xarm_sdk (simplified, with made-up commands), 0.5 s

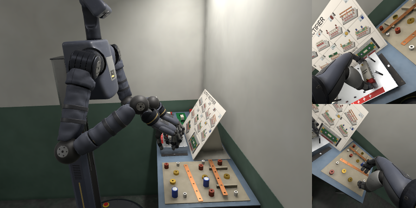R 385 -280 1030, 0 0 -100, 100 9 0, 33, tips 15 23 125, 24 71 125, 6 70 125, -10 40 66, -21 39 59. L 423 8 930, 1 3 -100, -100 -2 -1, 75, tips 15 -3 125, 23 -95 127, 6 -92 125, -10 -43 56, -22 -41 51. Base. Camera 369 -1039 1475, -3 95 -32, 100 2 -4
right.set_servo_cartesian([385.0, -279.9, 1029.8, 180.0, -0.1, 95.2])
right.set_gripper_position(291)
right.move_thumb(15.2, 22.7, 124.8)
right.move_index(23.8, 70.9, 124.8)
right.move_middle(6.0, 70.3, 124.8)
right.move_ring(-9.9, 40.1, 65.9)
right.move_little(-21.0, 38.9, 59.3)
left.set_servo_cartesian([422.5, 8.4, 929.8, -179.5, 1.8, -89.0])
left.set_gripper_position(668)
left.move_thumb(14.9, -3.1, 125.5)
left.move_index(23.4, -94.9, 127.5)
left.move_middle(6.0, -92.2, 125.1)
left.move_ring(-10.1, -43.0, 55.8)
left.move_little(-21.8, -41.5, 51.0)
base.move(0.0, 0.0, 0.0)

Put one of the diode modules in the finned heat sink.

right.set_servo_cartesian([384.8, -279.7, 1030.0, 180.0, -0.1, 95.2])
right.set_gripper_position(294)
right.move_thumb(15.3, 22.2, 124.0)
right.move_index(23.8, 71.1, 124.9)
right.move_middle(6.0, 70.5, 124.9)
right.move_ring(-10.2, 40.2, 66.0)
right.move_little(-21.0, 38.8, 59.9)
left.set_servo_cartesian([422.0, 8.8, 919.1, -179.5, 1.6, -89.0])
left.set_gripper_position(536)
left.move_thumb(15.3, -25.9, 125.2)
left.move_index(22.8, -89.4, 128.7)
left.move_middle(5.9, -75.8, 123.2)
left.move_ring(-10.4, -42.5, 55.9)
left.move_little(-21.1, -40.6, 51.8)
